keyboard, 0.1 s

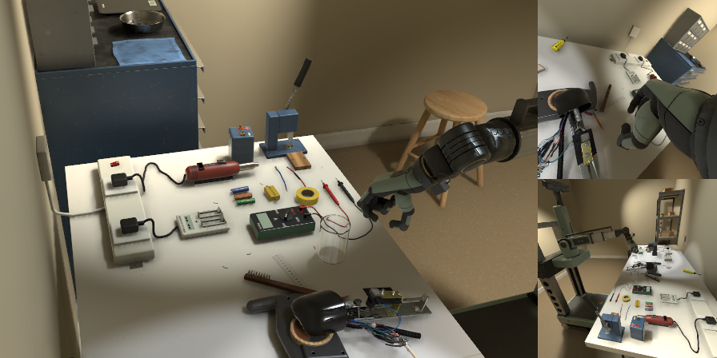R 257 725 942, -3 100 -5, -86 0 51, 13, tips 17 26 106, 18 64 107, 6 44 74, -10 41 66. Camera 941, 2 55 83, 100 -5 0

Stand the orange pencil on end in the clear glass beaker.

> a7 f16 w4 k1 e3 j1 x1 thumb 0 3 0 ring 0 1 0
